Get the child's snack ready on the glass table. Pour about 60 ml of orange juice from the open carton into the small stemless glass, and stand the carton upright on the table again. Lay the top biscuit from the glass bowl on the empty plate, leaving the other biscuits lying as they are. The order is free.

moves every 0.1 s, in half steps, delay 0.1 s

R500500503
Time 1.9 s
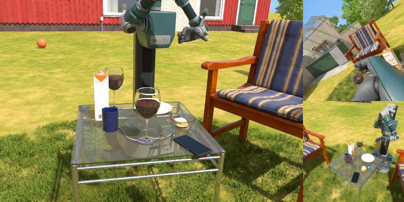C519 R550532584516523404403484480096t515488623i521606624m504606625r487607622l472604602e516467628

R492498496503498500500e487500485
R479496487506494501500e464498463
R458494468509488498500e428494438
R439494454512480495500e393490427
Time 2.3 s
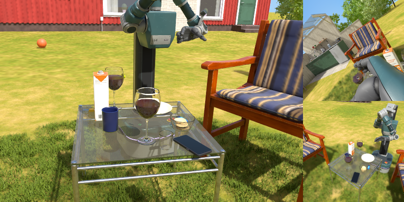C519 R548532582519525405404484477096t515488623i521606624m504606625r487607622l472604602e513467625

R423492444514474489500e367478439
R415490441513470484500e345476451
R415492441510468481500e326494450
R419496443509468480500e318512459
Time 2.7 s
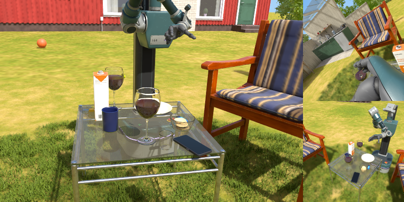C519 R535531572535531412408493461096t515488623i521606624m504606625r487607622l472604602e488463613

R421498446506470476500e312532471
R425496450505470475500e302560480
R428500453501470473500e291594489
R426502455498470473500e293622510
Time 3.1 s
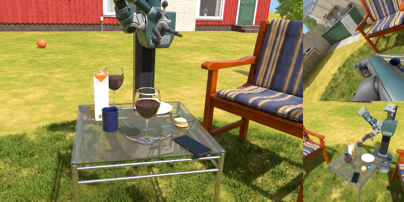C519 R520531561559528424419510442096t515488623i521606624m504606625r487607622l472604602e449469606

R425504456494470474500e307634540
R423502457492470475500e326642566
R423506460489470478500e347660585
R420508463486470480500e374668599
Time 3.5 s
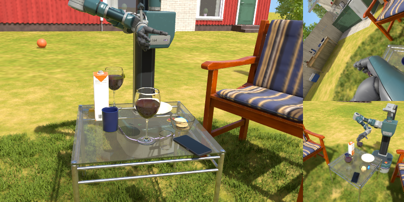C519 R504531552579512440440523424096t515488623i521606624m504606625r487607622l472604602e411495612

R412514466483470483500e403662612
R402514469480468485500e428636617
R393516474478468492500e451598610
R381518482477470501500e468576602
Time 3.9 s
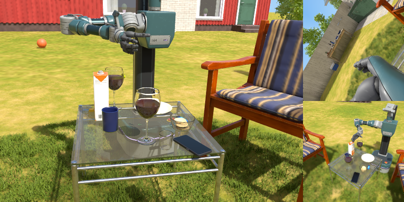C519 R487533546591495459461519410096t515488623i521606624m504606625r487607622l472604602e390525633

R379518489479470509500
R380522496484470516500e496582568
R385522502487472521500
R387522508489474525500
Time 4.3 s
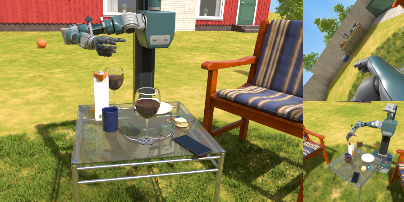C519 R463537544598498480480504402096t515488623i521606624m504606625r487607622l472604602e386541651

R388518512490474526500
R389516514493474529500e503508497
R391516515496474532500e507512481
R393516516497474534500e516524466
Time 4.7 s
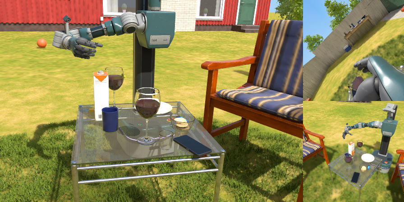C519 R440542547599516497497496400096t515488623i521606624m504606625r487607622l472604602e387547654

R400518518500476531500e523534452
R414518519503478529500e530538442
R437516518505482525500e531534443
R465514514504488517500e525524458
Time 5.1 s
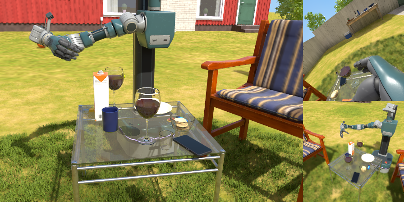C519 R420547551592536512513498401096t515488623i521606624m504606625r487607622l472604602e391553647

R486508511502494512500e512510480
Re504502492
hold
hold
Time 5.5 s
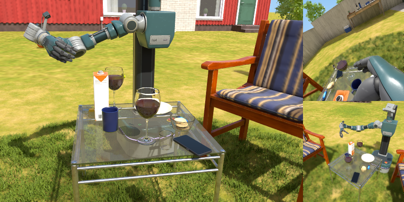C519 R416549552589542516517500401096t515488623i521606624m504606625r487607622l472604602e394556642

hold
R501502502
R501510502e502510496
R501526502e502526496
R501540502e500538497
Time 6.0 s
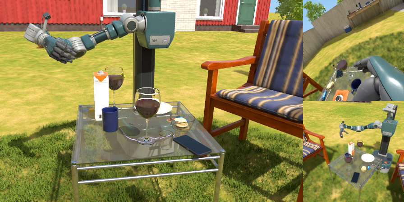C519 R417551552589542516517500402096t515488623i521606624m504606625r487607622l472604602e394557641

R501550502e500544500
R501546504e499542498
R501542504e500542497
R501538502e500540497
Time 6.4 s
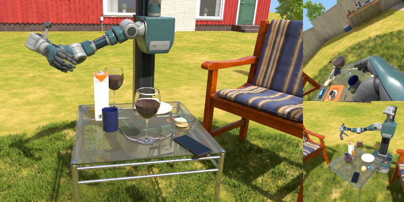C519 R417561552589542516517500402096t515488623i521606624m504606625r487607622l472604602e394566642

R501540502e500540497
R501538502e500538497
R503536503e500536497
R501534502e500534497
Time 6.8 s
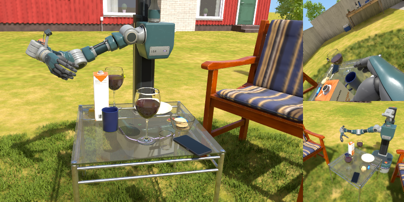C519 R417569552589542516517500402096t515488623i521606624m504606625r487607622l472604602e394574642

R500534503e500534497
R500532503e499534496
R501534502e500536497
R501534502e499536496
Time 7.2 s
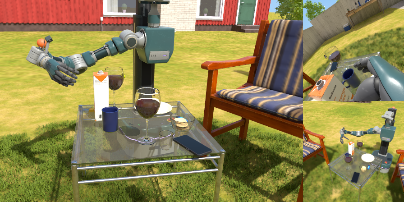C519 R416576552589542516517500402096t515488623i521606624m504606625r487607622l472604602e394581642

R501536502e500538497
R503534503e499536498
R503526503e499534496
R501512502e499522496
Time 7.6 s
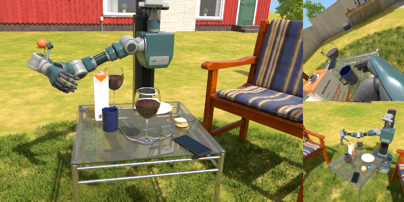C519 R417583552589542516517500402096t515488623i521606624m504606625r487607622l472604602e394589642

R501502502
hold
hold
hold
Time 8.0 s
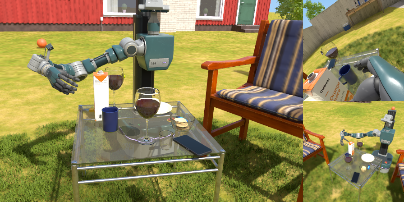C519 R417584552589542516517500402096t515488623i521606624m504606625r487607622l472604602e394592641

R509506505500498500500t500501501i500499501m500498500r500498500l500499501
R522510508t500505501i500495501m500495500r500495500l500497502e496502511
R539516512500496500500i500495501m500495500r500495500e492502522
R552520516500496500500t500506501i500494501m500495500r500495500l500497501e490502529
